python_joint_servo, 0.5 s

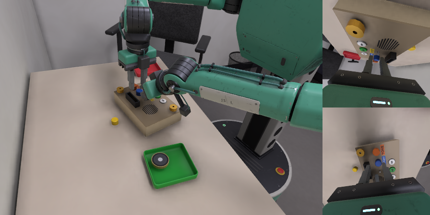R joints 92 36 -92 99 91 -88 -29, 600 -149 94, 2 1 -100, -100 -4 -2, 35. L joints 89 23 -100 95 107 -37 -27, 588 -102 79, 3 -71 -70, 100 3 0, 22. Torso joints 501. Base. Camera 902 397 506, -46 -62 -63, -83 56 6
right.servo_j([1.609, 0.627, -1.614, 1.725, 1.580, -1.530, -0.512])
right.gripper.move(0.035)
left.servo_j([1.553, 0.400, -1.737, 1.650, 1.871, -0.648, -0.471])
left.gripper.move(0.022)
torso.move(0.501)
base.move(0.000, 0.000, 0.000)

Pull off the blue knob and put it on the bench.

right.servo_j([1.602, 0.637, -1.616, 1.744, 1.577, -1.528, -0.502])
left.servo_j([1.560, 0.381, -1.746, 1.640, 1.859, -0.655, -0.451])
